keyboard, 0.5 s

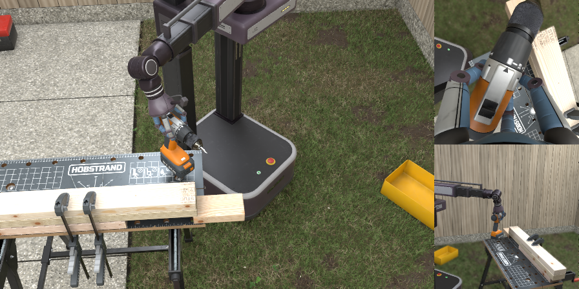R -156 1146 1123, 32 92 -23, -75 10 -65, 29, tips 0 -44 152, 5 12 148, -7 9 146. Camera 2145, -1 73 68, 100 1 0

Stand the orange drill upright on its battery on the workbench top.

> a1 f18 s1 x15
